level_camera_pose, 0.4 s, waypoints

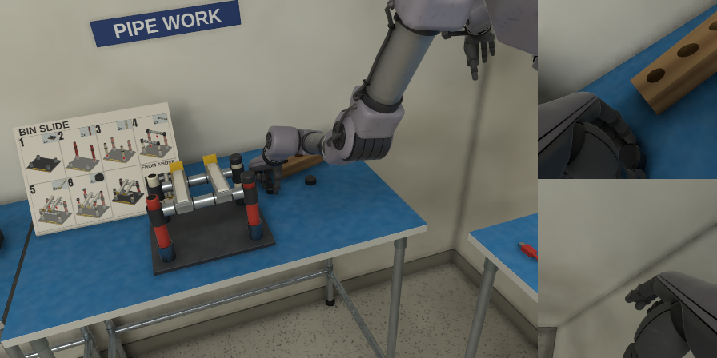R 570 459 1271, 20 98 -2, 32 -4 95, 96, tips 15 -12 123, 26 105 124, 5 106 125, -16 106 122, -40 102 103. L -56 691 1074, 0 100 0, 52 0 -85, 29, tips 15 -24 125, 22 -67 126, 5 -69 126, -11 -40 66, -27 -38 59. Base. Camera 1558, -5 53 85, 100 9 0
R642615568520598498532496595096t500500500i500500500m500500500r500500500l500500500 L486673519500600500552500415029t500500500i500500500m500500500r500500500l500500500 B500500500

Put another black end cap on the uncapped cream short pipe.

L486669518500600500553500415011t502476493i499513496m500511496r500500495l500500496
